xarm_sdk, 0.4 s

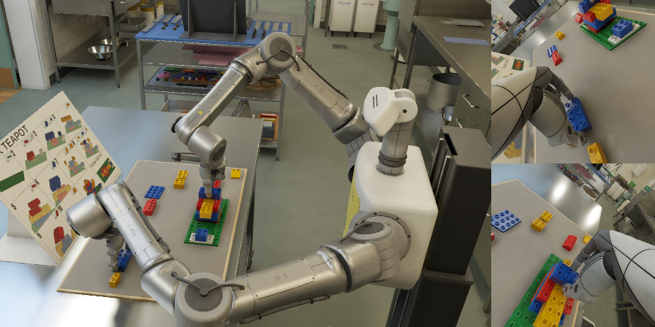R 531 -73 943, 0 0 -100, 7 -100 0, 15, tips 15 28 134, 16 70 135, 7 48 68, -11 46 60. L 698 187 877, 0 0 -100, -6 100 0, 44, tips 12 -9 134, 16 -92 135, 7 -47 81, -11 -43 72. Base. Camera 242 1046 1702, 14 -85 -50, -98 -18 3
right.set_servo_cartesian([530.9, -73.2, 943.4, -179.9, 0.0, 3.9])
right.set_gripper_position(120)
right.move_thumb(15.0, 28.5, 133.8)
right.move_index(16.4, 70.3, 135.0)
right.move_middle(7.2, 48.3, 67.9)
right.move_ring(-10.7, 46.5, 60.5)
left.set_servo_cartesian([698.3, 186.6, 877.5, 179.9, -0.2, -176.5])
left.set_gripper_position(362)
left.move_thumb(11.9, -9.4, 133.6)
left.move_index(16.4, -92.3, 135.4)
left.move_middle(6.5, -47.3, 80.7)
left.move_ring(-10.7, -43.3, 71.9)
base.move(0.0, 0.0, 0.0)

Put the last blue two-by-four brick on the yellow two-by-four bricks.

right.set_servo_cartesian([530.3, -73.0, 929.2, -179.9, 0.0, 4.0])
right.set_gripper_position(4)
right.move_thumb(17.0, 59.0, 122.8)
right.move_index(21.0, 41.3, 123.0)
right.move_middle(7.2, 48.3, 67.8)
left.set_servo_cartesian([697.9, 186.6, 878.0, 179.9, -0.2, -176.5])
left.set_gripper_position(206)
left.move_thumb(12.6, -15.5, 133.6)
left.move_index(16.4, -84.6, 135.4)
left.move_middle(6.6, -47.2, 81.0)
left.move_ring(-10.7, -43.3, 72.2)
